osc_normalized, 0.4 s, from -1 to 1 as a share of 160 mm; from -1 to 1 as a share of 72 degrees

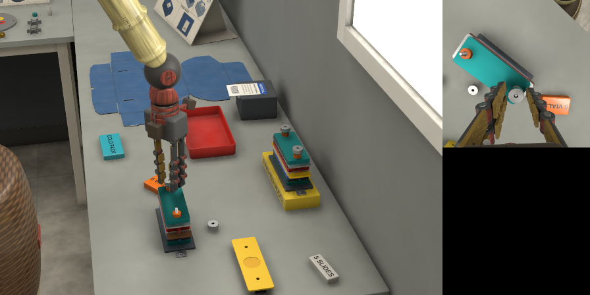R 510 82 112, 0 0 -100, -66 75 0, 35. Base. Camera 361 -1373 1059, 16 84 -51, 98 -19 -1

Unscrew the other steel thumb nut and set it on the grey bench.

[-0.004, 0.006, 0.002, 0.000, 0.003, -0.014, 0.71, 0.000, 0.000, 0.000]
